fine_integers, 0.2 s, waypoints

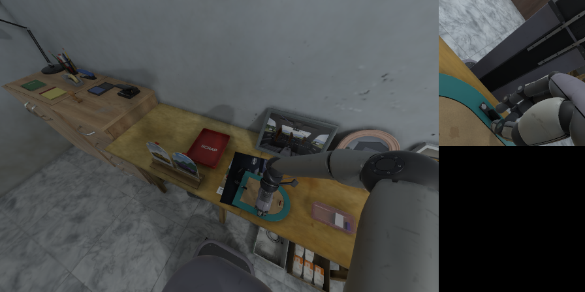R 345 -50 48, 0 0 -100, -100 -1 0, 5, tips 14 29 105, 21 49 106, 5 45 104, -9 36 47. Base. Head 25 51. Camera 119 32 672, 56 27 -78, 43 -90 0
34524,-4969,4759,22369,-22055,54,509,1438,2933,10461,2120,4934,10623,469,4471,10358,-854,3615,4681,0,0,0,4439,8984

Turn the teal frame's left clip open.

37616,-5348,5901,19186,-24865,38,1334,1338,2600,10451,2002,5353,10535,469,5171,10458,-856,3539,5063,25,33,-1,4438,8983
